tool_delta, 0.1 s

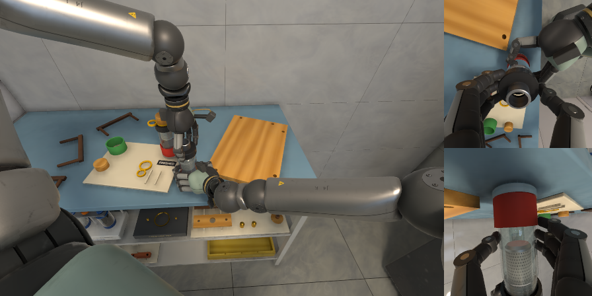R -113 508 437, -56 40 72, -79 0 -62, 55, tips 0 -37 145, 23 39 146, 0 35 146, -23 33 146. L -113 408 441, 0 100 1, -12 1 -99, 62, tips 0 41 145, 23 -30 146, 0 -38 146, -23 -32 146. Base. Camera 1384, 0 68 73, 100 0 0

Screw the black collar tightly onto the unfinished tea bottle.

R500500500500500500485t500533489i500486498m500479495r500481495 L500501506500500500486t500467491i500519495m500520497r500519496 B500500500
